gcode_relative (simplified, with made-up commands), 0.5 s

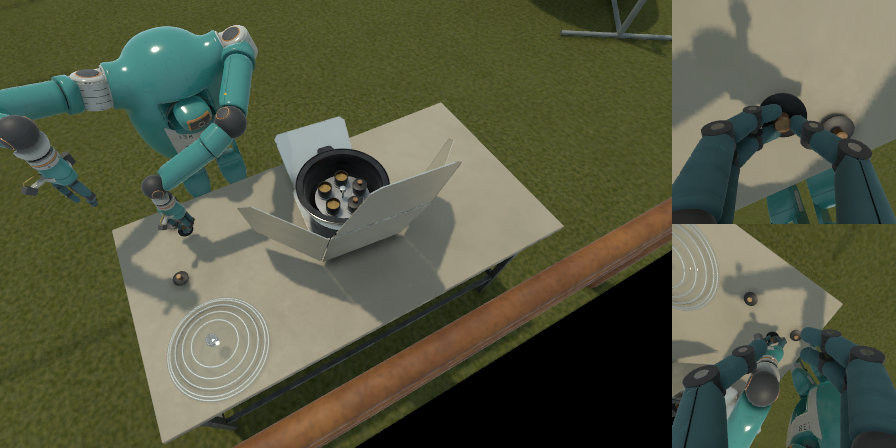R 408 -340 401, 1 1 -100, -83 -56 -1, 33, tips 0 -26 146, 12 25 147, -12 24 147. L 370 -186 74, 0 1 -100, -63 -78 -1, 7, tips 0 14 145, 12 -10 146, -12 -10 146. Base. Camera 1215 -29 1185, -46 25 -85, 48 88 0

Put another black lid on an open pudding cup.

T1 G91 G1 X0.0 Y0.0 Z0.0 A0.0 B0.0 C0.0 S33.1
T2 G91 G1 X6.8 Y30.4 Z15.6 A0.0 B0.0 C2.3 S0.0
